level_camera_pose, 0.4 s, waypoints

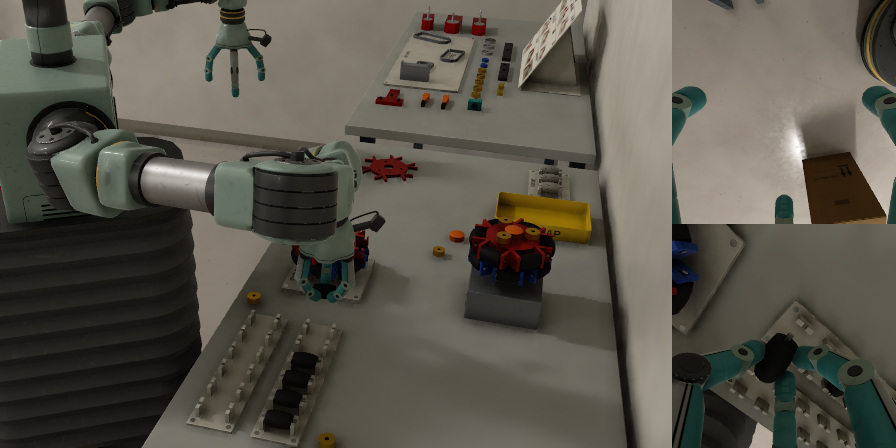R -2 735 1062, -3 99 12, -6 12 -99, 21, tips 0 -26 148, 13 8 148, -13 8 148. L -235 652 1844, 0 100 0, 12 0 -99, 133, tips 0 75 147, 64 -37 147, -65 -37 146. Base. Camera 1651, 1 50 87, 100 -2 0
R500684516497599512494512401021t500500500i500500500m500500500 L441663711500600500512500401133t500500500i500500500m500500500 B500500500

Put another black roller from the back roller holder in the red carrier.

R507678541491594532524533409007t500514494i494492496m506492496 L441663711500600499512499401133i501499500m500499500
